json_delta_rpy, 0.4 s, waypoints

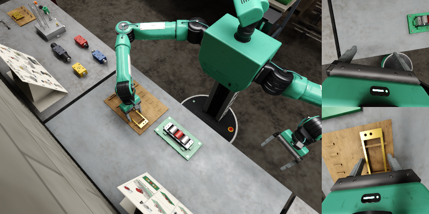R 594 -222 24, 1 26 -97, 100 0 1, 72. L 359 439 196, 49 -15 -86, -31 -95 -1, 110. Base. Camera 917 257 1084, -38 -33 -86, -69 72 2

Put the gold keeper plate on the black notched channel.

{"right": {"position": {"x": 0.6, "y": -0.1, "z": -0.3}, "rotation": {"roll": 0.0, "pitch": -0.1, "yaw": 0.0}, "grip": 0.45}, "left": {"position": {"x": -0.4, "y": -0.1, "z": 0.0}, "rotation": {"roll": -0.3, "pitch": -0.1, "yaw": 0.0}}, "base": {"forward": -0.2, "left": 0.1, "turn_left": 0.0}}
